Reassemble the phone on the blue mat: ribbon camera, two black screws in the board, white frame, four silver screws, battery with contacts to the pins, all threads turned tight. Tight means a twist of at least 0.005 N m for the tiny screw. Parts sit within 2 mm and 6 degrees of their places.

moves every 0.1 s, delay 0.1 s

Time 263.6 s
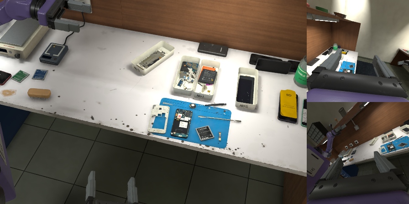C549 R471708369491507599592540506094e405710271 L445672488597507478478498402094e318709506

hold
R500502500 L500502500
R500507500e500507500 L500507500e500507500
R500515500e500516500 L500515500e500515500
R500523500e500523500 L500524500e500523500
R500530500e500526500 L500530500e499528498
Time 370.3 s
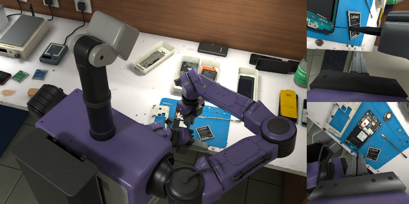C549 R530771462500600500584500554007e581703397 L546784445588547507547412495000e419781459

R499501500500573500500
R499502500500573500500
R499502500500573500500
R500503500500573500500
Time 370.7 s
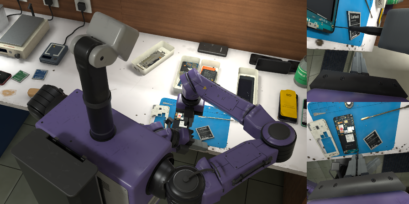C549 R530771462500600500595500469007e582708397 L546784445588547507547412495000e419781459

R500504500500573500500e500519500 Le500499500
R500504500500573500500e500522499
R500505501499573500500e500522499
R500505501499573501500
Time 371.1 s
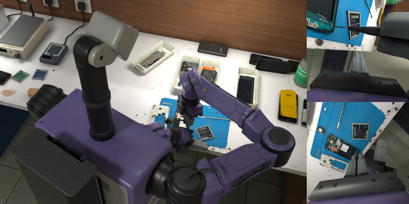C549 R530771462500600501536500407007e582714396 L546784445588547507547412495000e419780459

R500505501500573501500
R500505500500573500500
R500505500500573500500
R500505500500573500500
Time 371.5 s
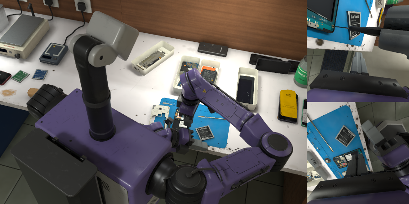C549 R530771462500600500450501413007e581720396 L546784445588547507547412495000e419780459

R500505500500569501500
R500505500499548501500
R500505500499525501500
hold
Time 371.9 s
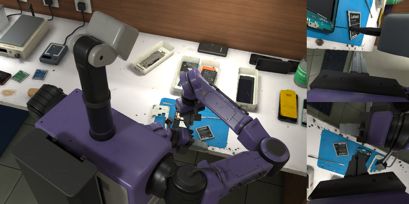C549 R530771462500600500405500469007e581726396 L546784445588547507547412495000e419780459

R500505500
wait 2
R500501500
R500497500500498500500
R500496500500494500500
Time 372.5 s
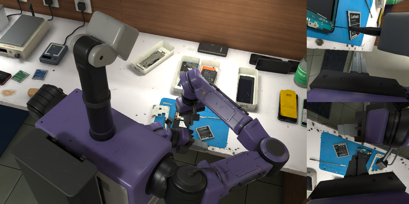C549 R530771463500600500404500472007e580726396 L546784445588547507547412495000e419780459

R500495500500485500500
R499497500500466500500
R500498500500447500500
R500500500500434500500
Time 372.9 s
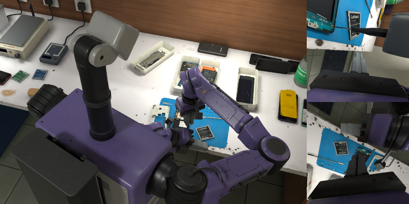C549 R530770463500600500410500456007e581724397 L546784445588547507547412495000e419780459

R500500499500430500500
R499500499500429500500
R499499499500428500500e502485499
R500499500500428500500
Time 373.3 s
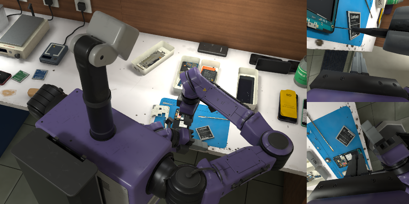C549 R530770462500600500470500404007e582718397 L546784445588547507547412495000e419780459

R500500500500428500500
R500500500500429500500
R500500500500429500500
R500500500500428500500
